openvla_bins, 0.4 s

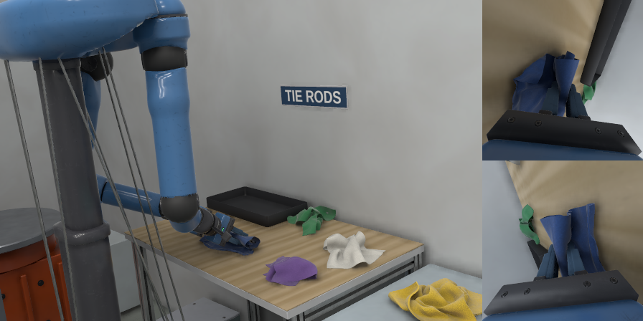R 1 259 1853, 70 39 60, -38 91 -15, 21. L -78 242 1956, 70 39 59, 38 -91 15, 19. Base. Camera 1544, -9 -97 -22

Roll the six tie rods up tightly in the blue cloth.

130 126 129 111 125 151 43 130 125 130 111 125 151 44 128 128 128
